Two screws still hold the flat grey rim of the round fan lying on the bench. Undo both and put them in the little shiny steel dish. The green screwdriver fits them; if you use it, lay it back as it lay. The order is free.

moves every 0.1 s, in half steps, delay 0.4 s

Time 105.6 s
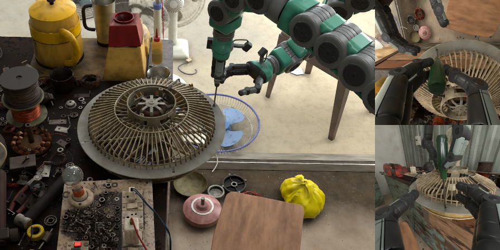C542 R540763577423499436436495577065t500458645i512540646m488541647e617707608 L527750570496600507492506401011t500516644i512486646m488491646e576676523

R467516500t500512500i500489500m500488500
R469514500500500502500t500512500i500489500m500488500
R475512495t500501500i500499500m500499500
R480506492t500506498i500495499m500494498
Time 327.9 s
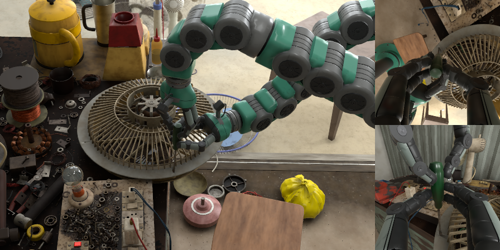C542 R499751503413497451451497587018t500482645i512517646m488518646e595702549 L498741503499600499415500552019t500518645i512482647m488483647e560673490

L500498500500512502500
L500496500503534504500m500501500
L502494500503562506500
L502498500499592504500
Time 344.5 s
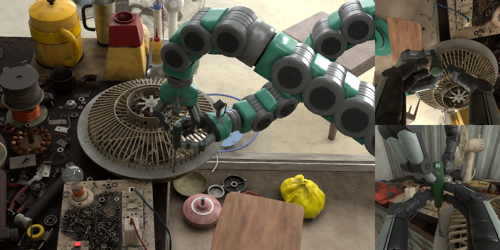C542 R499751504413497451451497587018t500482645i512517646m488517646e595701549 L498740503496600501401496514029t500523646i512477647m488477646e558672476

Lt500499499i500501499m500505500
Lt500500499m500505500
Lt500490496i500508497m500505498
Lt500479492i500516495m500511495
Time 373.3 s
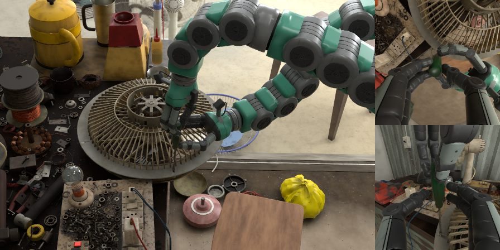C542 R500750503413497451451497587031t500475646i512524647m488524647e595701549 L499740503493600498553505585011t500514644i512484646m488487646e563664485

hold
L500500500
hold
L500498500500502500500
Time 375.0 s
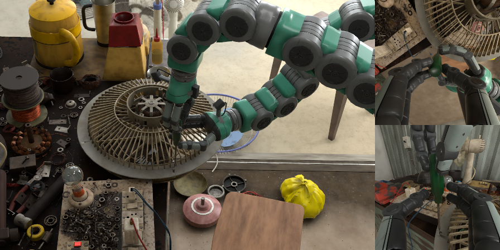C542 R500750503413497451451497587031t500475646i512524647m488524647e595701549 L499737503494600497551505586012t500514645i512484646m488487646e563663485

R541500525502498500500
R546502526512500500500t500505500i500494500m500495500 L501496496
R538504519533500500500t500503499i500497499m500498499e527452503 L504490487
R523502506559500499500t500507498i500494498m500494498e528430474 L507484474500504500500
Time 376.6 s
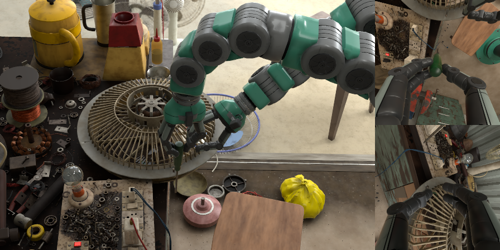C542 R511757507426560470434426513017t500482645i512516647m488517647e607670532 L500730473494600498598507517011t500514645i512484646m488487646e567653465

R497500496520492496500 L498498478498522500500
R502506498519490494500 L500498478498522500500
R502506500517492495500 L500498480498522500500
R499504496521488494500 L499498474498530498500
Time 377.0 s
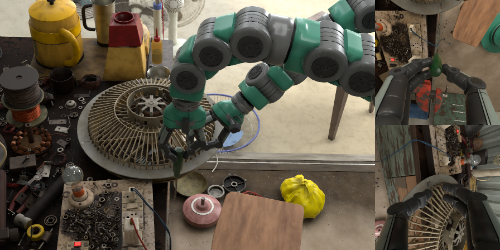C542 R510757506429566475432427499017t500482645i512517646m488517647e607669529 L500730469493600497600507501012t500514645i512484646m488487646e567653462

R499506494531480490500e499516482 L497498462498542498500
R499508494538474487500 L497496452498550498500
R499508496540474484500 L499496449498554498500t500479490i500519491m500515493
R497512493543470482500e471524506 L497496454498550498500t500477488i500521490m500517492
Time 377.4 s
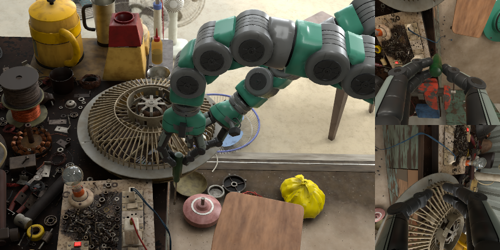C542 R511758506433572480430430484017t500482645i512517646m488517647e609672520 L500730464493600497599506484012t500514645i512484646m488487646e567652459

R492514491547464477500e450522503 L499498460496544499500t500474486i500523489m500519491
R486518490546462475500e436528498 L498498470496534499500
R476524492536470477500e434544494 L501498484
R468534494529478480500e433560490 L499500494500506500500t500478489i500520491m500516493
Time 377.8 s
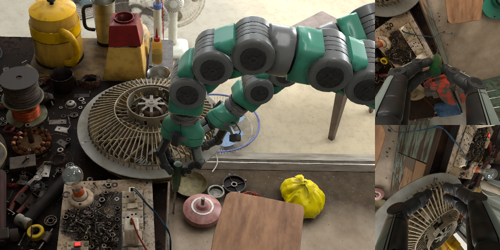C542 R511759505443582492429446455017t500482645i512517646m488517647e606676519 L500729455493600498587505450011t500514645i512485646m488487646e567652453

R469536496523484483500e439570487 Lt500482492i500517493m500513495
R472534493520486486500e448576481
R474530493516490487500e456580480
R478526494512492490500e463576476
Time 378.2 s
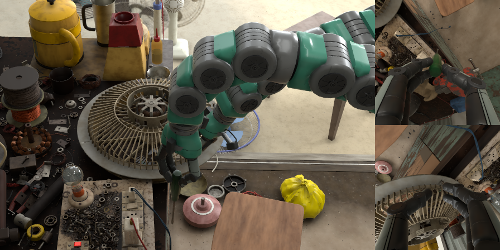C542 R508764503459591506436475427017t500482645i512517646m488517647e593685518 L499729450493600497576503435011t500514645i512485646m488487646e567652450

R485520497509494492500e476562478
R493512497506496497500e489534486
hold
R502504500
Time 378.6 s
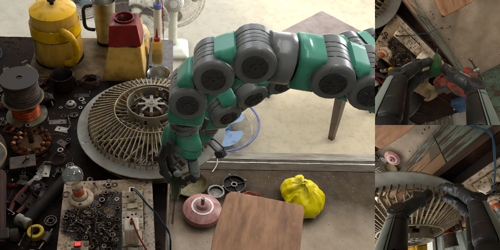C542 R502770503468594515441492420017t500482645i512517646m488517647e583701514 L499729450493600497575504434012t500514645i512485646m488487646e567652450

hold
R500502500
R496504499
R494508499
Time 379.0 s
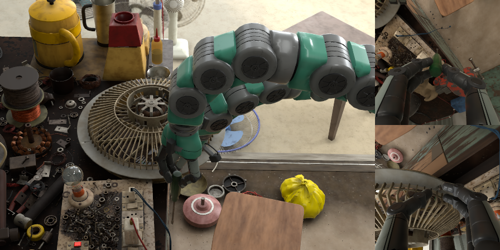C542 R501772502469594517443496418017t500482645i512517646m488517647e582705512 L499729450493600497575503434012t500514645i512485646m488487646e567652450

R491512498
R491512498
R491514496
R492514500
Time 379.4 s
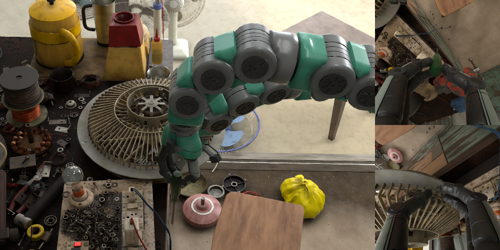C542 R500773502469594517443496418017t500482645i512517646m488517647e581707512 L499729450493600497575503434012t500514645i512485646m488487646e567652450

R496512499
R498506500
R498502500
hold
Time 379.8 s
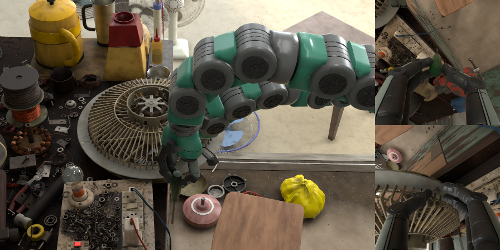C542 R499775502469594517443496418017t500482645i512517646m488517647e580713511 L499729450493600497575503434012t500514645i512485646m488487646e567652450

hold
hold
R500504500
R500508500
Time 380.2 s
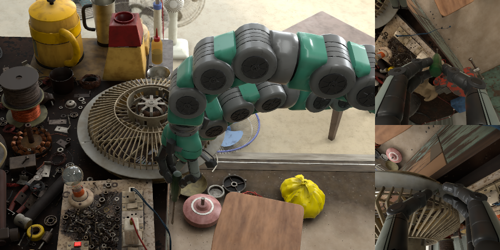C542 R498777502469594517443496418017t500482645i512517646m488517647e580714511 L499729450493600497575503434012t500514645i512485646m488487646e567652450

hold
R500504500
Rt500502500i500497500m500497500
Rt500505500i500495500m500495500
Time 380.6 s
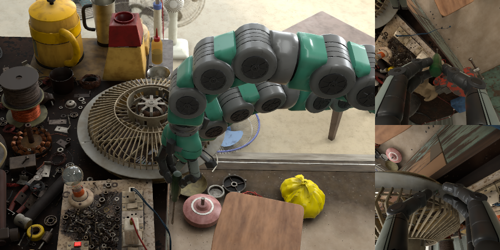C542 R498777502469594517443496418017t500482645i512517646m488517647e580714511 L499729450493600497575503434012t500514645i512485646m488487646e567652450

Rm500495500
Rt500505500i500495500m500495500
Rt500505500i500495500m500495500
Rt500505500i500495500m500495500
Rt500505500i500495500m500495500
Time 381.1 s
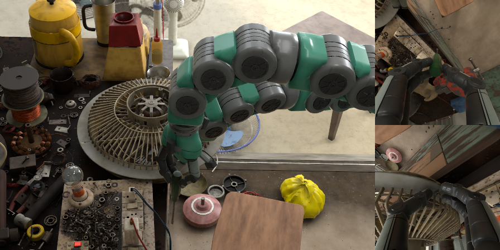C542 R498777502469594517443496418011t500485645i512513647m488513647e580714511 L499729450493600497575503434012t500514645i512485646m488487646e567652450

Rt500500499i500494500m500495500
Rt500499500m500499500
Rt500505498i500496498m500498498
Rt500508497i500496497m500497498
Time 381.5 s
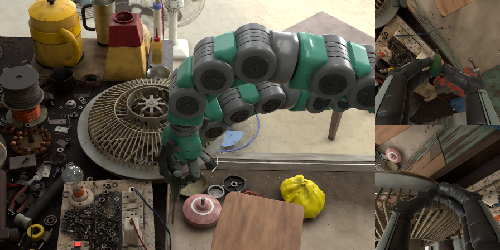C542 R498777502469594516443495418002t500490646i512510647m488508647e580714511 L499729450493600497575503434012t500514645i512485646m488487646e567652450

hold
Rm500496499
Rt500505498
hold
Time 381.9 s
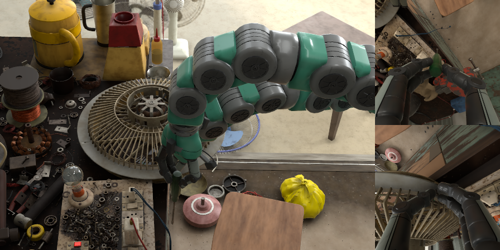C542 R498777502469594516443495418000t500491645i512508647m488507646e580714511 L499729450493600497575503434012t500514645i512485646m488487646e567652450

hold
Rt500502499i500499500m500498499
Rt500499500i500499500m500500499
Ri500501500m500501500
Rt500499500i500502500m500502500
Rt500498500i500504500m500502500
Rt500497500i500504500m500503500
Rt500492500i500509501m500508500
Rt500491501i500508501m500507500
Rt500490501i500506501m500505500
Rt500492502i500502501
Rt500493502
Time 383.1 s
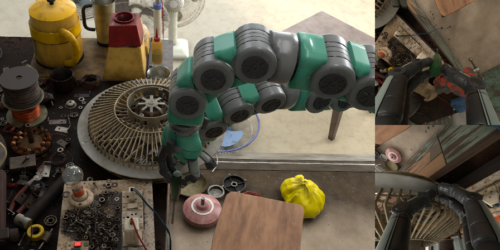C542 R498777502469594517443496418004t500490644i512511646m488510646e580714511 L499729450493600497575503434012t500514645i512485646m488487646e567652450

Ri500499500
Rt500495502
hold
hold
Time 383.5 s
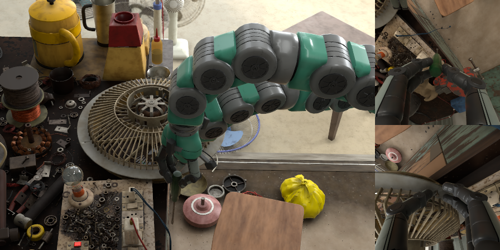C542 R498777502469594517443496418018t500481645i512516647m488516646e580714511 L499729450493600497575503434012t500514645i512485646m488487646e567652450

Rt500502501i500495500m500495500
Rt500504501
Rt500504500i500495500
Rt500505500i500495500m500495500
Rt500506500i500495500m500495500
Ri500495500m500495500
Rt500505500i500495500m500495500
Rt500506500i500495500m500496500
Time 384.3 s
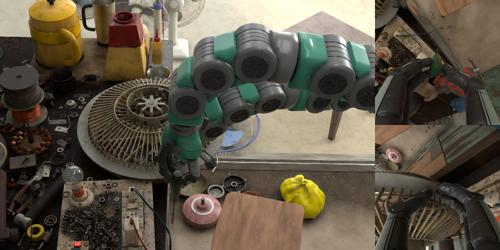C542 R498777502469594517443496418010t500484646i512512647m488512646e580714511 L499729450493600497575503434012t500514645i512485646m488487646e567652450

Rt500503499i500497499m500498499
Rt500506497i500495498m500497498
Rt500508495i500492496m500494497
hold
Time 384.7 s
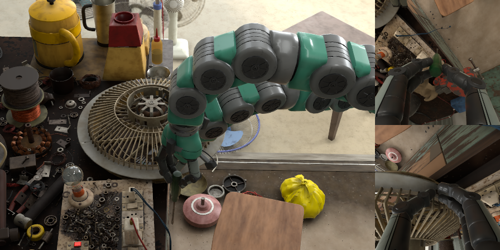C542 R498777502469594516443495418001t500490646i512508647m488507647e580714511 L499729450493600497575503434012t500514645i512485646m488487646e567652450

Rt500506498
hold
Rt500503499i500495498m500496498
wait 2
R500500502
R500496502
R500494502
R500490500t500504498
